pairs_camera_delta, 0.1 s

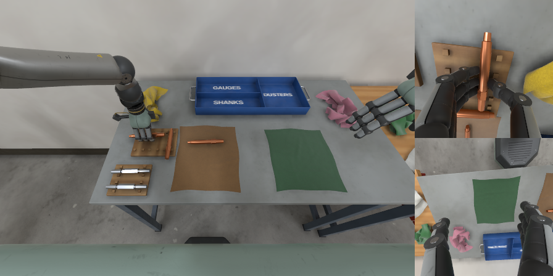R 444 -30 437, 0 58 81, -100 0 0, 126, tips 0 -75 145, 23 74 147, 0 74 147, -23 74 147. L -250 -16 749, 0 59 81, -4 -81 59, 12, tips 0 14 143, 23 -15 146, 0 -15 145, -23 -17 146. Base. Head 0 54. Camera 627, 0 -58 -81

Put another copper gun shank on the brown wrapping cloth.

R: position x=+0 y=+0 z=+0 rotation rx=+0.0 ry=+0.1 rz=+0.0 | L: position x=+0 y=-5 z=-6 rotation rx=+0.1 ry=+0.0 rz=+0.0 grip=-12 thumb thumb_x=+0 thumb_y=-15 thumb_z=-7 index index_x=+0 index_y=+10 index_z=-3 middle middle_x=+0 middle_y=+9 middle_z=-3 ring ring_x=+0 ring_y=+11 ring_z=-4 | base forward=+0 left=+0 turn_left=+0.0 | head pan=-0.1 tilt=+0.0
